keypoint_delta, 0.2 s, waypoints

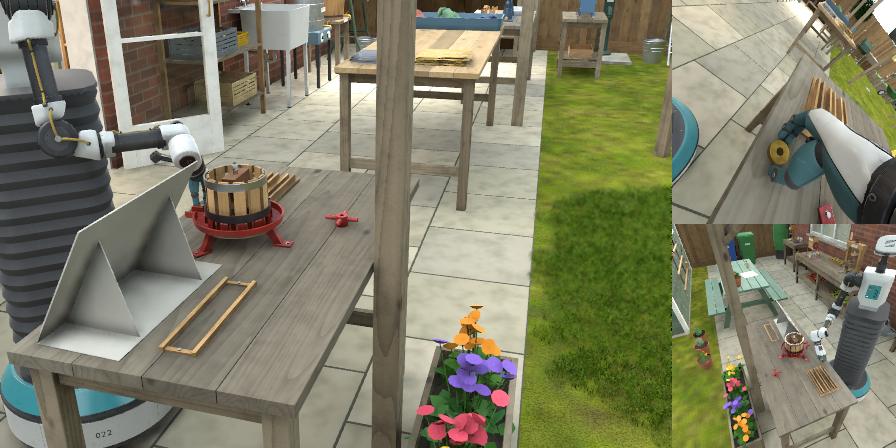R -393 735 1831, 0 100 0, 28 0 96, 45, tips 16 16 124, 24 77 125, 6 76 125, -10 40 65, -22 39 59. Base. Camera 1509, 0 40 92, 100 1 0

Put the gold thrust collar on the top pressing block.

R499502501508501527493501472t501522497i500488499m500488498r500500496l501500496 B500500500
